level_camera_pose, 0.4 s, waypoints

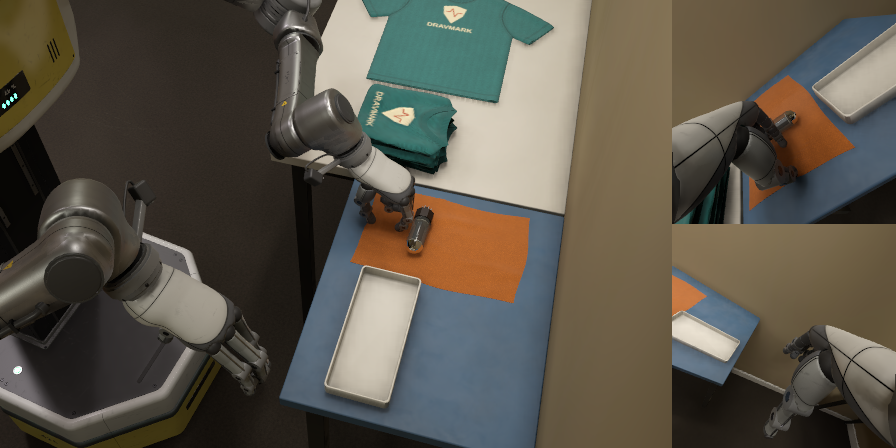R -146 809 420, 0 100 0, 91 0 -40, 104, tips 9 -10 133, 25 112 135, 7 113 135, -11 113 131. L 82 1060 793, 1 100 0, -96 1 30, 20, tips 15 -26 134, 16 -76 135, 7 -47 80, -11 -44 71. Camera 1876, 0 80 60, 100 0 0
R463702355500600500591500460104t500500500i500500500m500500500r500500500 L521765448501600500404501530020t500500500i500500500m500500500r500500500

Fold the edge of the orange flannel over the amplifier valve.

L522765448501600500404501529012t500495500i500507500
